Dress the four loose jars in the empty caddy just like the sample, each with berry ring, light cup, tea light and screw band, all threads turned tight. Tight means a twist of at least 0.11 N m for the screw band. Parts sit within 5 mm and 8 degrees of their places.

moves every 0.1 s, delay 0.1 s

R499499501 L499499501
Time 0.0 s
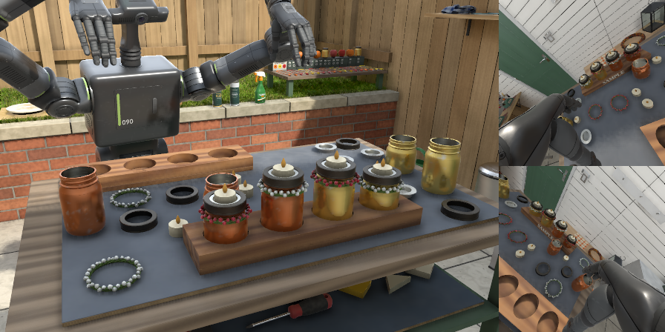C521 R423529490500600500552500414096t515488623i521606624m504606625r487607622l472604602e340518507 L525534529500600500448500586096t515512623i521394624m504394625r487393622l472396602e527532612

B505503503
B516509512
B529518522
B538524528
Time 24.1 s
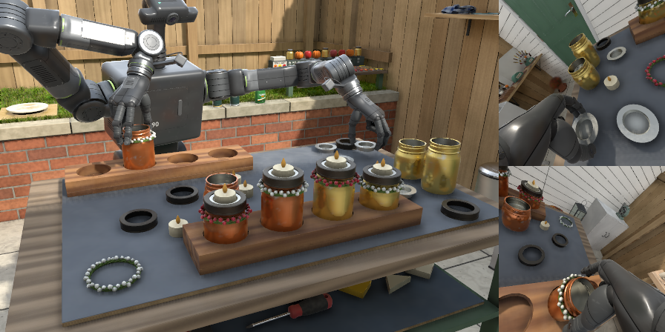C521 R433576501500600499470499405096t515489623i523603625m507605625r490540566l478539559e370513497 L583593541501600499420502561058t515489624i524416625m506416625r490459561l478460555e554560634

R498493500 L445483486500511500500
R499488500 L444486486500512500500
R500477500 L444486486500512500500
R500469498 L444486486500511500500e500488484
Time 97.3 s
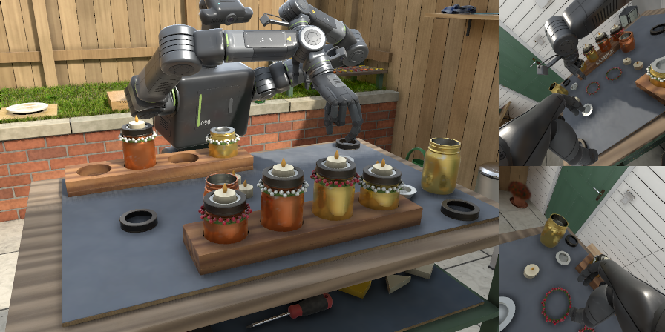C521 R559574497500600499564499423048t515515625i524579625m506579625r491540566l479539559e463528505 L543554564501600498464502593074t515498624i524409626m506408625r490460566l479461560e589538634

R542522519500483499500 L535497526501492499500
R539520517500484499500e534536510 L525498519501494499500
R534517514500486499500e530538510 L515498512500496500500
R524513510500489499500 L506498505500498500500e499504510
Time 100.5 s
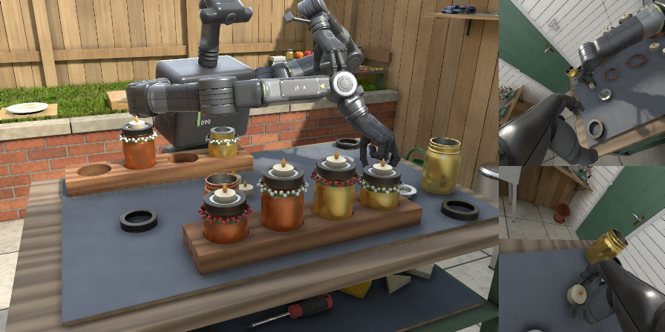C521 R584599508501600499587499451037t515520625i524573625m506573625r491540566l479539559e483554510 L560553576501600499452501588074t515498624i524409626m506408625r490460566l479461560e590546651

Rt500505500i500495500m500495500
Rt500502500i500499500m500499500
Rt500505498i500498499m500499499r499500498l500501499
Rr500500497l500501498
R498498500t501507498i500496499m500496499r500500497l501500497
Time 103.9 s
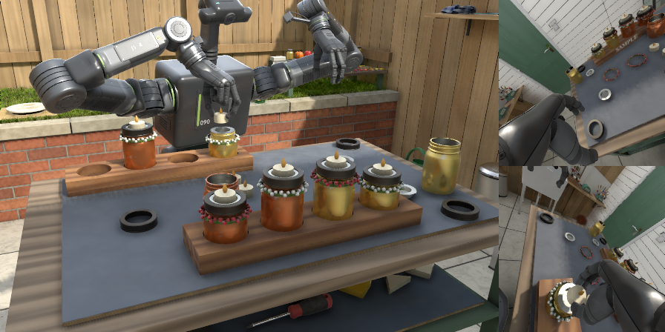C521 R484568523501600500597499475031t515523624i524569625m506569625r490541560l479540555e394545492 L560553576501600499452501588074t515498624i524409626m506408625r490460566l479461560e590546651

R501507500
R500508499
R500510499
R500511500
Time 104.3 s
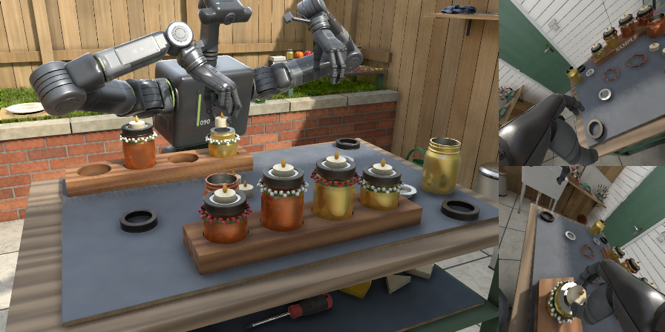C521 R484571523501600500597499475031t515523624i524569625m506569625r490541560l479540555e394546491 L560553576501600499452502588074t515498624i524409626m506408625r490460566l479461560e590546651

R500510500
R499508501
R499504501
hold
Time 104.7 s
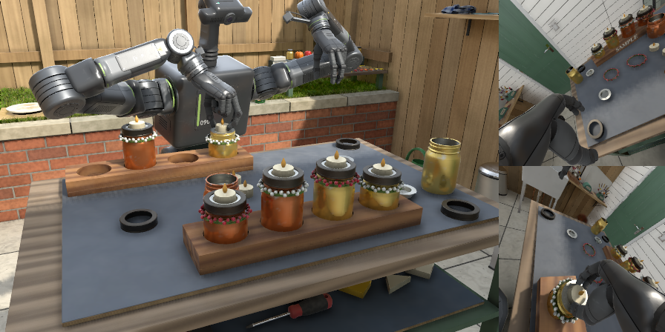C521 R484575523501600500597499475031t515523624i524569625m506569625r490541560l479540555e394548491 L560553576501600499452501588074t515498624i524409626m506408625r490460566l479461560e590546651

hold
hold
hold
R500499501
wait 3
R500500501t500503500i499498500m500498500
Rt500501500i500499500m500499500
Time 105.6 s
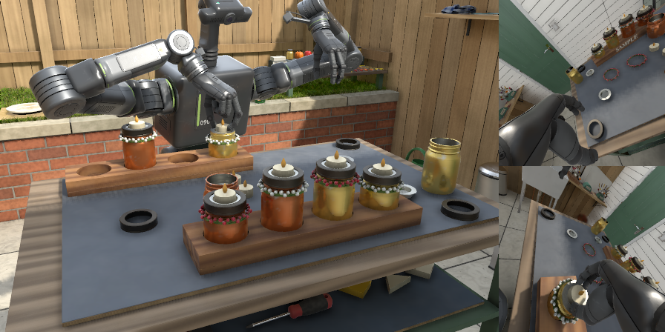C521 R485576523501600500597499475031t515523624i524569625m506569625r490541560l479540555e394549491 L560553576501600499452501588074t515498624i524409626m506408625r490460566l479461560e590546651

R499500501t500499500i500501500m500501500
Rt500499500i500502500m500502500
Rt500498500i500503500m500503500
R499499500t500497500i500503500m500503500
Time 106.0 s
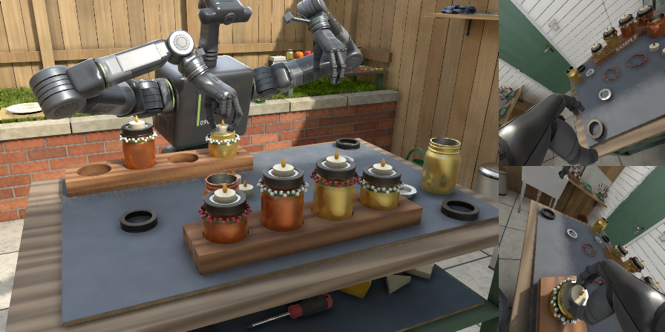C521 R485576523501600500597499475034t515521624i524571625m506570626r490541560l479540555e394549491 L560553576501600499452502588074t515498624i524409626m506408625r490460566l479461560e590546651

R499495500t500492500i500507500m500508500r500500502l500500502
R499488501r500499503l500499503
R500478501t500497500
R500470501r500499503l500499503e503484503
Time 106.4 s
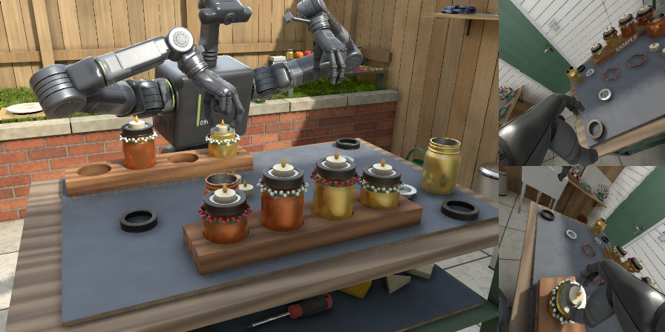C521 R485573523501600500597499475048t515514624i524577625m506578626r490540563l479540557e394548491 L560553576501600499452501588074t515498624i524409626m506408625r490460566l479461560e590546651

R499463500500502500500
R499460501500504500500r500500502
R499467501500507500500
R500476501500509500500
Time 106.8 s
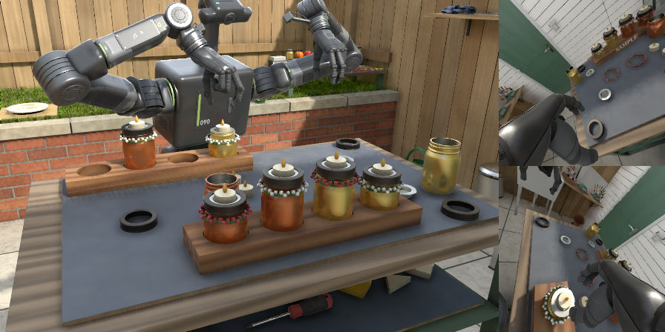C521 R485558523501600500596499471048t515515624i524578625m506579626r490540565l478539559e397541492 L560553576501600499452502588074t515498624i524409626m506408625r490460566l479461560e590546651

R499486500500509500500
R499493500500507500500
hold
R499499501
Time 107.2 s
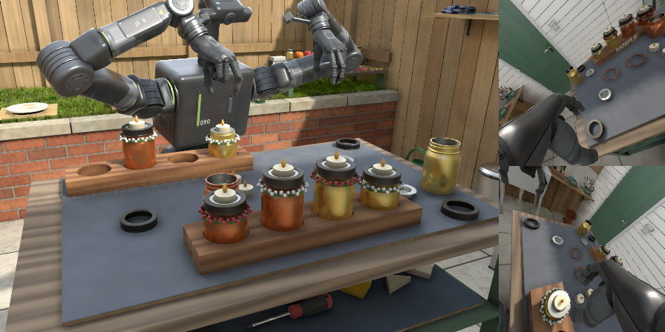C521 R485553523501600500592499460048t515515624i524578625m506579626r490540565l478539559e399536493 L560553576501600499452501588074t515498624i524409626m506408625r490460566l479461560e590546651

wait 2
B499497500
B496490500
B492478500
B488466500
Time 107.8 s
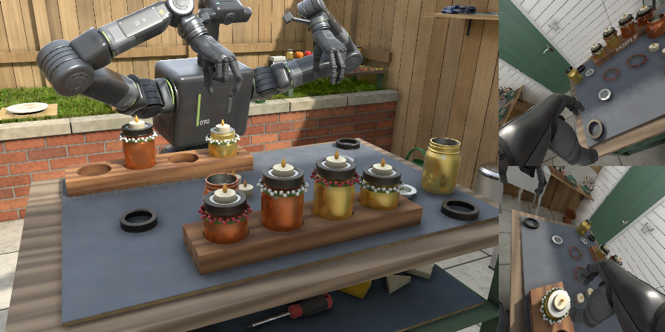C521 R484553522501600500592499460048t515515624i524578625m506579626r490540565l478539559e398535493 L559554575500600498452501588074t515498624i524409626m506408625r490460566l479461560e588546650

B484455500
B481448500
B479442501
B478438501
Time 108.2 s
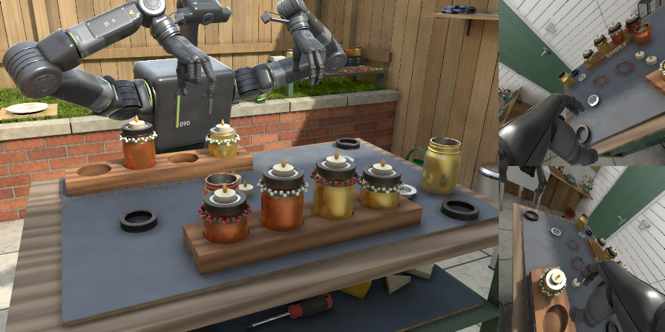C521 R465553517501600500592499460048t515515624i524578625m506579626r490540565l478539559e380536488 L540553570501600499452502588074t515498624i524409626m506408625r490460566l479461560e570546644

B478438501
B478439500
B480443500
B481447500
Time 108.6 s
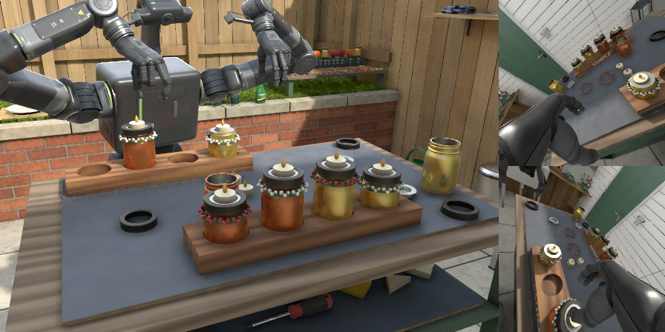C521 R439553509501600500592499461048t515515624i524578625m506579626r490540565l478539559e355535479 L514553562501600499452502588074t515498624i524409626m506408625r490460566l479461560e544546637

B484456500
B488466500
B492477500
B496488500
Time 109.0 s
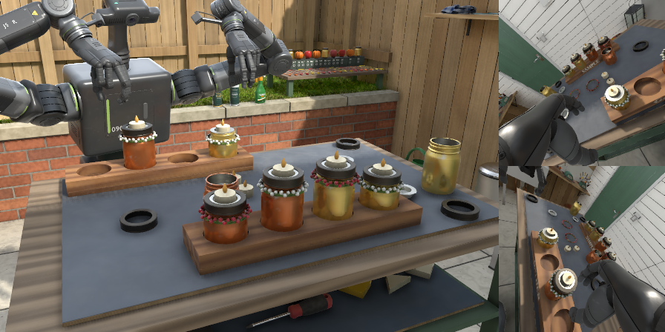C521 R419553502502600500592499461048t515515624i524578625m506579626r490540565l478539559e335535473 L493553556501600499452502588074t515498624i524409626m506408625r490460566l479461560e525546631

hold
hold
hold
hold
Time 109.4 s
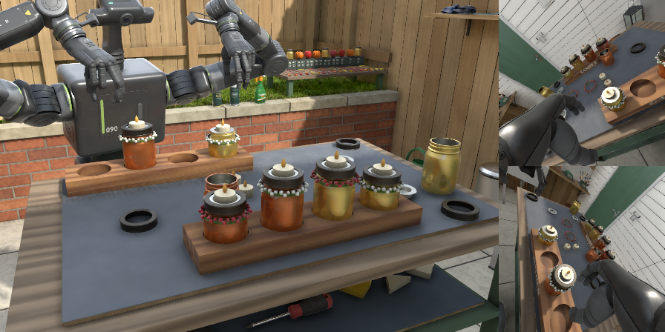C521 R417553502501600500592499461048t515515624i524578625m506579626r490540565l478539559e332535472 L492553555501600499452502587074t515498624i524409626m506408625r490460566l479461560e521546630

hold
R502500497t500496500i500504500m500503500 L502501497t500504500i500496500m500496500
R510502493t500491500i500510500m500509500 L508505492t500509500i500490500m500490500
R521505485t500486500i500514500m500514500 L518511484t500513499i500487499m500486500
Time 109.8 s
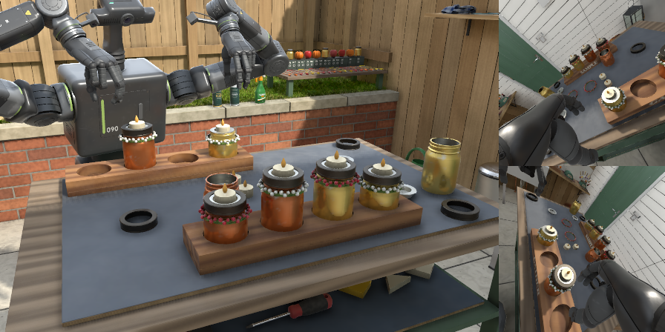C521 R417553501501600500592499461050t515514624i524579625m506579626r490540565l478539559e332536472 L492553554501600499452502588076t515499624i524408626m506408625r490460566l479461560e522546630

R529508478t500483500i499514500m500517500 L526516476
R536510472500499500500t500484499i499512500m500515499 L532520469t500505499i500496499
R539510469e526505493 L534521467
R541510467t500496500i500505500e526504494 L536522465e505508489
